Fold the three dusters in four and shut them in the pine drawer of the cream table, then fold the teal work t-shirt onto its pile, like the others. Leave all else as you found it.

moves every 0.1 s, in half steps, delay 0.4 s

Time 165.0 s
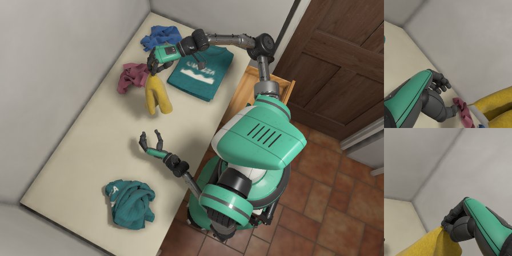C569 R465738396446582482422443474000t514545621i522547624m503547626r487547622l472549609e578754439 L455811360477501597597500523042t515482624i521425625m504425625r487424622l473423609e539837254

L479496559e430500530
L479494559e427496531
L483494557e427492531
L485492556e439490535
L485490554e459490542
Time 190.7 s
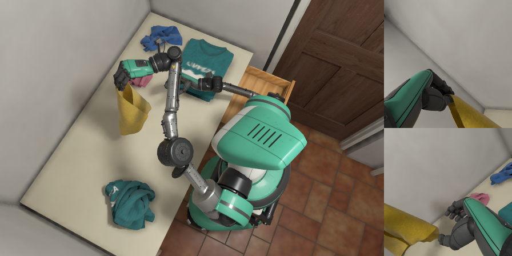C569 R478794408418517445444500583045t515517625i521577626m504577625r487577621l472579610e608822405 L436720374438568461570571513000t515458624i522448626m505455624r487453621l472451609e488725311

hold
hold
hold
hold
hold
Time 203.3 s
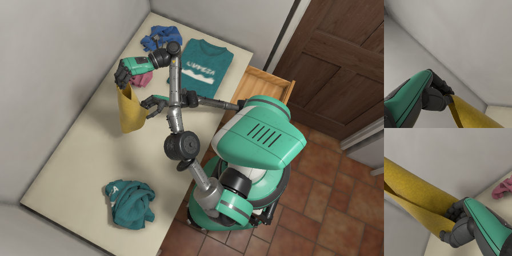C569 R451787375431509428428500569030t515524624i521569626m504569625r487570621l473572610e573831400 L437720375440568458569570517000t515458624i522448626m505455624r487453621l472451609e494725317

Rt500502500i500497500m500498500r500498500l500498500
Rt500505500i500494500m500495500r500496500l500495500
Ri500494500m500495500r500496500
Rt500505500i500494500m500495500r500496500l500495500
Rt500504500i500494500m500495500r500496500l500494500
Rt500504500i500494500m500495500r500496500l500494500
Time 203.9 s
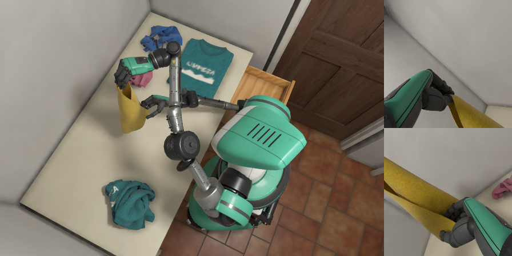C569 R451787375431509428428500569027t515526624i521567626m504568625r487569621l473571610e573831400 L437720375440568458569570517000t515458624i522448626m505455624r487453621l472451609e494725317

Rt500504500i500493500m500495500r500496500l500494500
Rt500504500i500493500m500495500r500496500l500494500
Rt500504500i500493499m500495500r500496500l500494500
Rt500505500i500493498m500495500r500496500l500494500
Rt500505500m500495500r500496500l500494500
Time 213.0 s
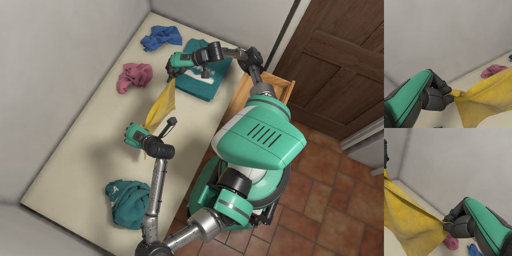C569 R482753402463592490408466518000t513543624i521550626m502547625r487547621l473549609e571777439 L451753340489594534587525458000t516458624i522448626m505453625r487453621l472451609e472741232

hold
hold
hold
hold
hold
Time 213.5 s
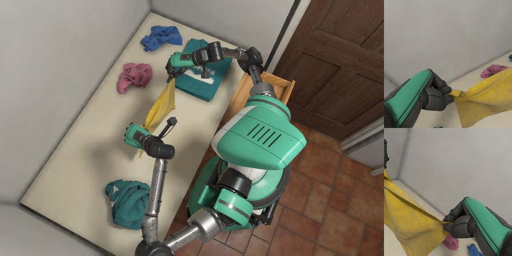C569 R482753402463592490408466518000t513543624i521550626m502547625r487547621l473549609e571777439 L451753340489594534587525458000t516458624i522448626m505453625r487453621l472451609e472741232

hold
hold
hold
hold
hold
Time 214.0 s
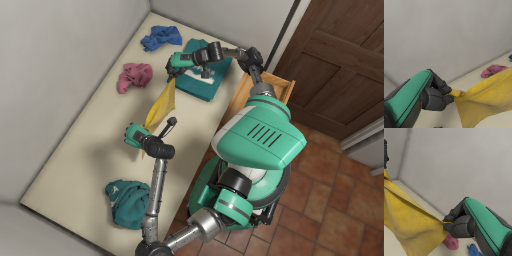C569 R482753402463592490408466518000t513543624i521550626m502547625r487547621l473549609e571777439 L451753340489594534587525458000t516458624i522448626m505453625r487453621l472451609e472741232

hold
hold
hold
hold
hold
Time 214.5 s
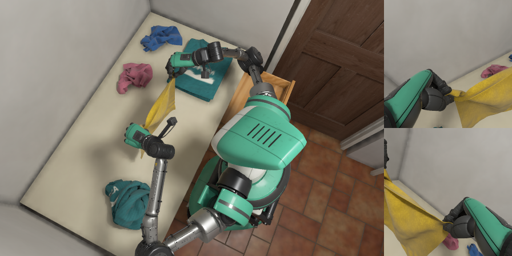C569 R482753402463592490408466518000t513543624i521550626m502547625r487547621l473549609e571777439 L451753340489594534587525458000t516458624i522448626m505453625r487453621l472451609e472741232

hold
hold
hold
hold
R506500499498500499500 L506510499
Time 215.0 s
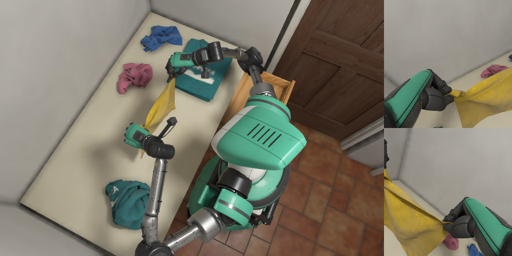C569 R482753402463592490408466518000t513543624i521550626m502547625r487547621l473549609e571777439 L451753340489594534587525458000t516458624i522448626m505453625r487453621l472451609e472741232

R511502498498500496500 L511524496498500499500
R514506498496500492500 L514536495
R514510498496498489500 L515544496496500499500
R510514500496498489500 L511548498494500498500
R508518503496500489500 L508548499494500498500
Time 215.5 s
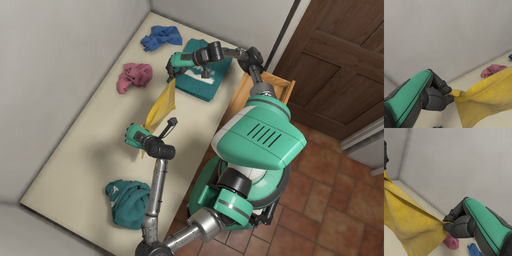C569 R482753402464593489408466518000t513543624i521550626m502547625r487547621l473549609e571777439 L452754340489594534587525458000t516458624i522448626m505453625r487453621l472451609e472742231

R503520502496500489500 L504546501496500499500
R500520503497498490500 L502542501496500499500
R495524504499500492500 L495540504495498496500e496500505
R487528508500500493500 L488540506494496495500e493500510
R477534510500500493500 L477538510494494495500
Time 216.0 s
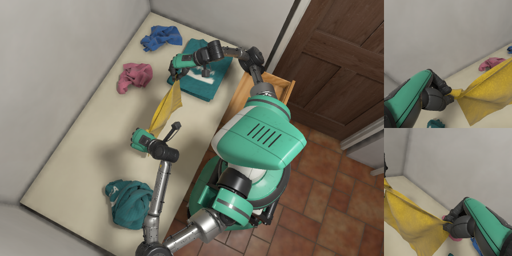C569 R486757401473595485405475519000t513543624i521550626m502547625r487547621l473549609e572777439 L455767339490595530588522457000t516458624i522448626m505453626r487453621l472451609e472745231

R469538514500500493500 L469538514494494495500
R464538518502502494500 L464536518495494496500
R464538518502502494500 L464536518495494496500
R468538516504500495500 L466534515495496496500
R469536514504500495500 L469534514495496496500
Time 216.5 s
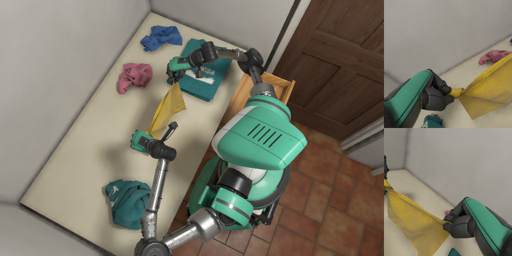C569 R483764403479596484403482519000t513543624i521550626m502547625r487547621l473549609e571779438 L453777340492596525589518459000t516458624i522448626m505453626r487453621l472451609e470746233

R470536513 L469534514497496498500
R471534516502500497500 L469536514497496498500
R471534516502500497500 L469536514497496498500e492502521
R470534513501500496500 L471534516497496498500
R469536514501502496500 L471534516497498498500
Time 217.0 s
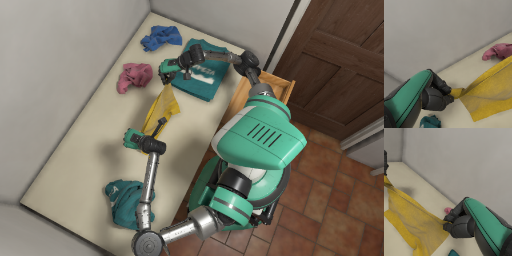C569 R473775407485598486403488519000t513543624i521550626m502547625r487547621l473549609e567782437 L443787345495598520592512462000t516458624i522448626m505453625r487453621l472451609e466749240

R469534514502500497500 L470536513497498498500
R469534514502500497500 L469534514497496498500
R471534516504500495500 L469532514496496499500
R471534516 L469534514496496499500
R469534514502502497500 L469534514497496498500
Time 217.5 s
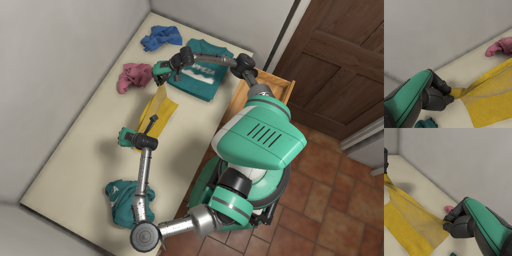C569 R465785411489599487402492519000t513543624i521550626m502547625r487547621l473549609e563785435 L435797349498599517593508465000t516458624i522448626m505453625r487453621l472451609e463750246

R469534514501502496500 L469534514497496498500
R469532514502500497500 L468534516497496498500
R469532514502500497500 L468534516497496498500
R468532516502500497500 L468532516497496498500e494508531
R468534516502500497500 L469534514497496498500e496506529
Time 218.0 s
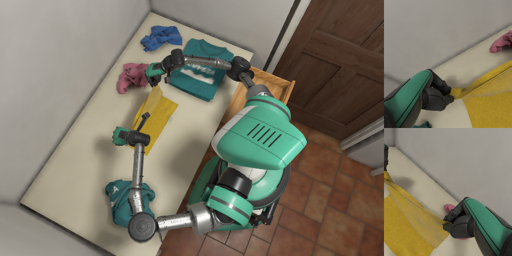C569 R458794415492599489402495519000t513543624i521550626m502547625r487547621l473549609e558788433 L427805352499599513594505467000t516458624i522448626m505453625r487453621l472451609e460754253

R469532514502500497500 L469532514
R476526512502502497500 L475526514498498499500
R481518508 L481518508498498499500
R491508506501500498500 L492508504
L497500500499498502500
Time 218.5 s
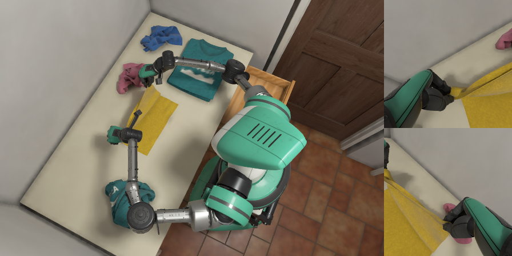C569 R448804420497599490402499519000t513543624i521550626m502547625r487547621l473549609e552789430 L418816357502600510596501471000t516458624i522448626m505453625r487453621l472451609e459756261

hold
hold
L501500498
hold
hold
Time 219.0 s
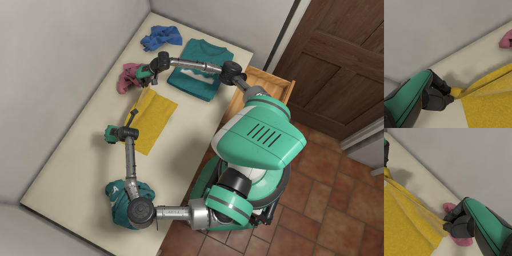C569 R445807421499600491402500519000t513543624i521550626m502547625r487547621l473549609e549790428 L415819359502600509596500472000t516458624i522448626m505453625r487453621l472451609e458759265

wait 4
R510502500 L507500500500498500500
R520508500503500500500 L515502504497496500500
R530514503 L524504505496492502500
R539516504506502499500e540502517 L531506506496490502500
R542518504506502499500 L535508504494490501500
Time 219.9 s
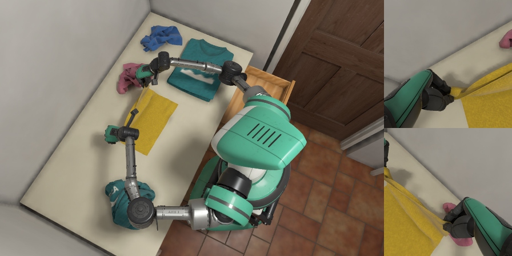C569 R445807421499600491402500519000t513543624i521550626m502547625r487547621l473549609e549790428 L415819359502600509596500472000t516458624i522448626m505453625r487453621l472451609e458758265

R542522501506500499500 L533510502494490501500
R540524497504500498500 L530510500494488501500
R536524495504502498500 L530512497494488501500
R533524492504502498500 L529512494494490501500
R533526490504500498500 L529514492494490501500e501496508
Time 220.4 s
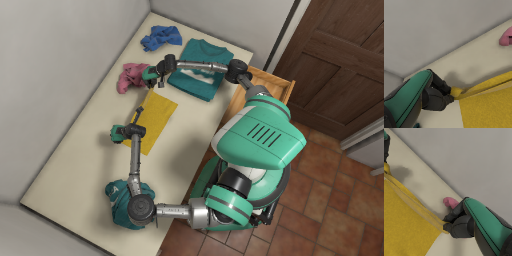C569 R452810422498600495402500520000t513543624i521550626m502547625r487547621l473549609e557791431 L420820360501600506598500478000t516458624i522448626m505453625r487453621l472451609e458758268

R532526487504500498500 L527516488497490500500e501496506
R529528484501502498500 L525516486498490499500
R529530484 L526518485498490499500
R528530486500502500500 L526518485500490500500
R528532486500502500500 L526520485500490500500
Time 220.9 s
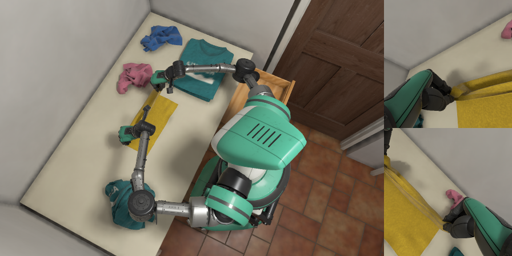C569 R463818421499600499402499521000t513543624i521550626m502547625r487547621l473549609e567793433 L429824359500600501599500489000t516458624i522448626m505453625r487453621l472451609e458758272

R526534485500502500500 L526522485500490500500
R526536485498504499500 L525524486500490500500
R524536488 L521526488500490500500
R521536488500504500500 L521528488498490499500
R518536489500504500500 L518528489498490499500e500508510
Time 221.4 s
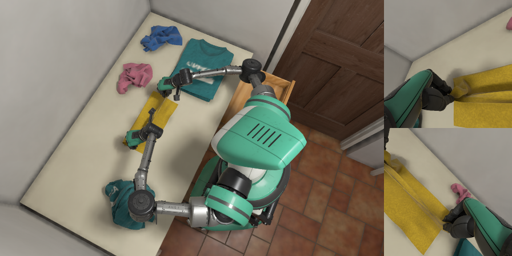C569 R470826417499600500403499523000t513543624i521550626m502547625r487547621l473549609e575794434 L436829355500600500600500498000t516458624i522448626m505454625r487453621l472451609e458760271

R516530492501504498500 L513524492500492500500
R511522496501504498500 L511518496500494500500
R505512496
hold
L500500500
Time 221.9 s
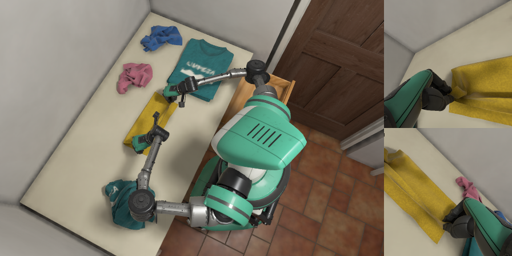C569 R476836413499600500403499526000t513543624i521550626m502547625r487547621l473549609e581796434 L442836352500600500600500508000t516458624i522448626m505454625r487453621l472451609e458763272

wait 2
R499502502 L498500499
R496508502 L497500500
R493514502 L494502501
R492516504 L494504501
R495514504 L494504501
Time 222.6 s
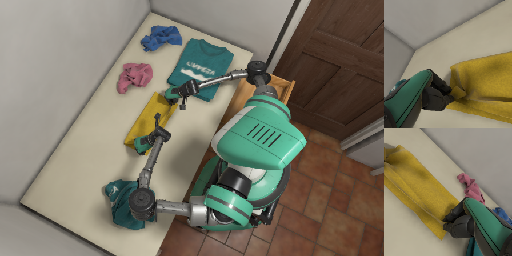C569 R477839413500600500404500528000t514543624i521550626m502547625r487547621l473549609e582797433 L443839351500600500599500510000t516458624i522447626m505454625r487453621l472451609e458764273

R496510502 L496502499
hold
hold
hold
hold
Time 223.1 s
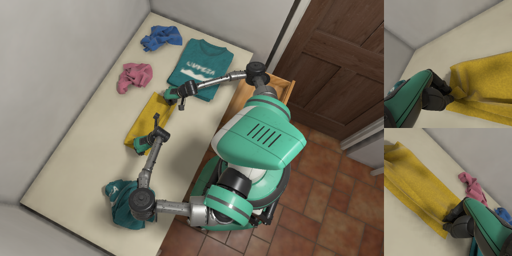C569 R476842413500600500404500528000t514543624i521550626m502547625r487547621l473549609e581798433 L442840351500600500599500510000t516458624i522447626m505454625r487453621l472451609e458765273

Rt506532483i498480491m503493496r500501500l499502501 Lt504468483i497522490m500507495r500498501l499498501
Rt503513493i499495497m501503499r500509501l498508501 Lt501488493i499504498m499494499r500489502l498492501
Rt502490499i500511499m500516501r500516501l499518501 Lt499512499i499488499m500483501r498477502l499481501
Rt500481501i500513499m499520500r500517500l501518500 Lt499521501i499483500m500481501r500479500l500479500
Rt501480501i499518498m501518500r501511499 Lt499524502i499482499m501485500r501487499l501487499
Rt500488501i500512500m501508500r501507500l501506499 Lt500512501i500491499m501489500l502493499
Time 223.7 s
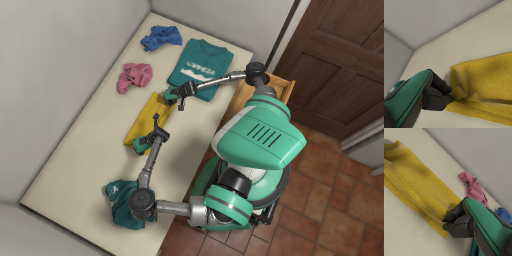C569 R475843414500600500404500528000t514543624i521551626m503548625r487548621l472549609e581798432 L442840351500600500599500510000t516458624i522447626m504454625r487453621l472451609e458765273

Rt500497500i500505500m500502500r500503500 Lt500503500i500498499r501499499
Rt500501500 Lt500499500m500497500
Ri500499500m500499500
hold
hold
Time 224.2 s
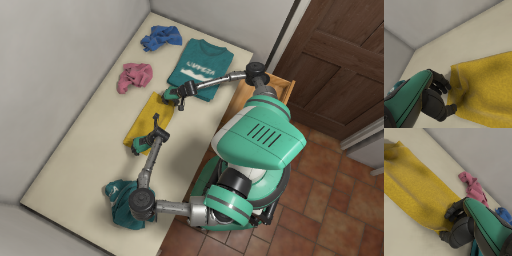C569 R476843414500600500404500528030t515524624i521569625m504569625r488568622l473570609e581798432 L442840351500600500599500510035t515479624i521428625m504430625r487428622l472428610e458765273

hold
R512496501 L498484499502506501500
R523494502 L496468495502514501500
R532490504500498500500 L496456489500524500500
R534486505 L497458488500532500500
R530484510498494499500 L494468491500534500500e504476455
R524482515498490499500 L493482492500534500500
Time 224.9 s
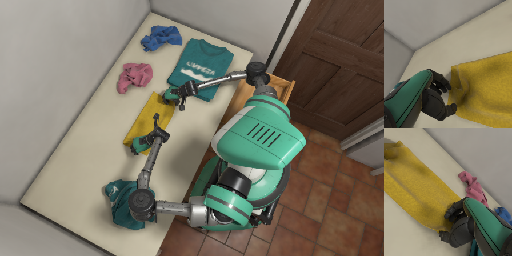C569 R477842414500600500404500528028t515525624i521568625m504568625r487569622l472571609e582798433 L441838351500600500600500507034t515478624i521429625m504429625r488429621l473427609e458764272

R520480517500490500500 L490488493500534500500
R520482517500490500500 L489490494500534500500
R517480518500490500500 L488490496500534500500
R516478519500488500500 L487492498500534500500
R514478518500488500500 L487494498500534500500
